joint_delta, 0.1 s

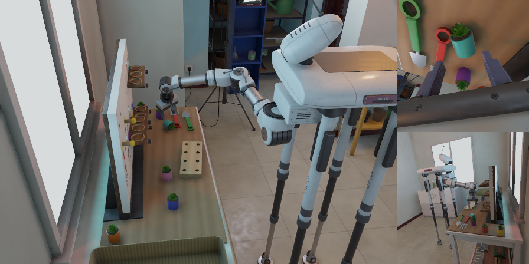R joints 80 105 -105 76 -90 78 -129, 679 -492 116, -1 -31 -95, 83 53 -18, 62. Torso joints 619. Base. Camera 678 1201 1116, -8 -83 -55, -100 9 0

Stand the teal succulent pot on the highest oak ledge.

R494497491497492499476500
